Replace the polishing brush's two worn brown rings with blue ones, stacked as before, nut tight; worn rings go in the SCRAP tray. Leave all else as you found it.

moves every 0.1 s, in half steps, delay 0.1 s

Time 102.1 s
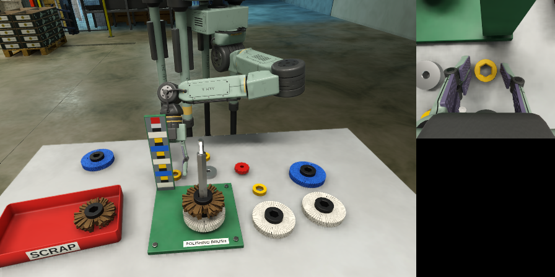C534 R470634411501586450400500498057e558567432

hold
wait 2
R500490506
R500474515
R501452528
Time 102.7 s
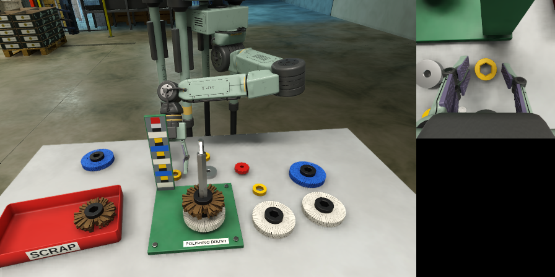C534 R470632412501587450400500498058e558566432

R504434535
R518424527e519464514
R536424513500500500506e543470525
R560434488
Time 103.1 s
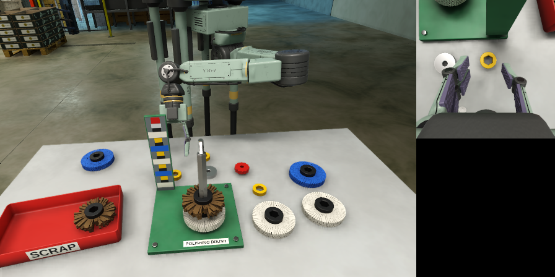C534 R473618418501586450400500498058e560559434

R578444463498498501500
R577446446
R569444437497500499500
R550444423495500498500e538492534
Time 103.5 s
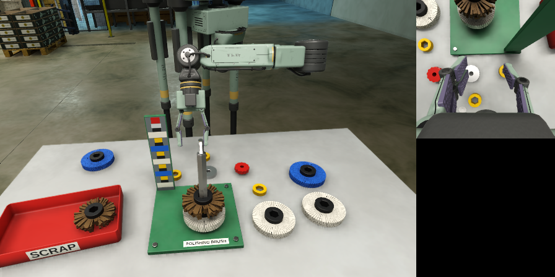C534 R488605410501586449400499497064e576555445

R531448413e512494512
R513456406e491494493
R502468402496500500500
R497494404
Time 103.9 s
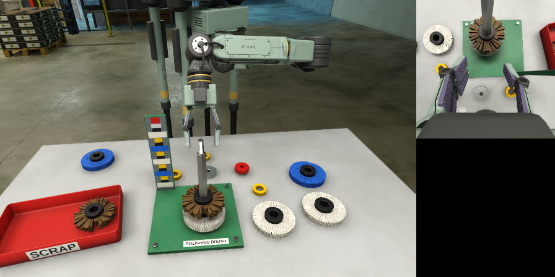C534 R495594391501585447400500497064e580553449

R498526412
R499552425
R499566442
R499566455
